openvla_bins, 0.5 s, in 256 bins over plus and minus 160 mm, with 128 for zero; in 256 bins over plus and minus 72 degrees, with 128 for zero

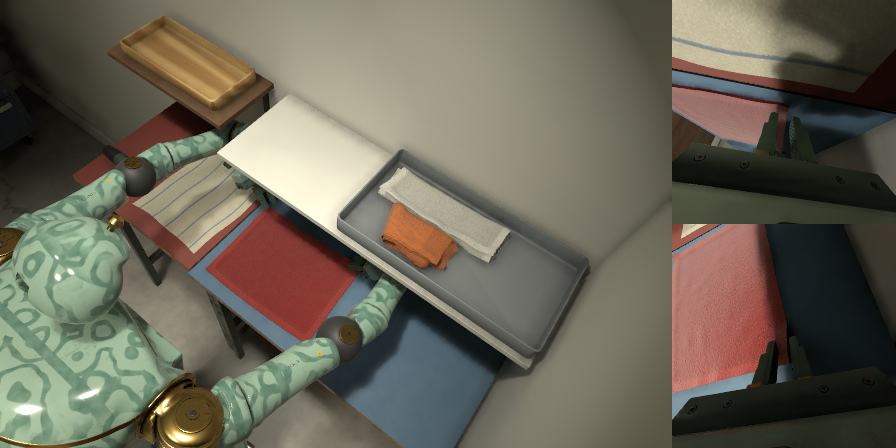R 53 104 1304, -59 16 79, 60 -57 56, 18. L -191 -63 1393, 36 83 43, 70 -55 46, 18. Base. Camera 1960, 5 -54 -84

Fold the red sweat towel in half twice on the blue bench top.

135 113 118 137 135 124 53 136 114 117 145 150 133 53 128 128 128
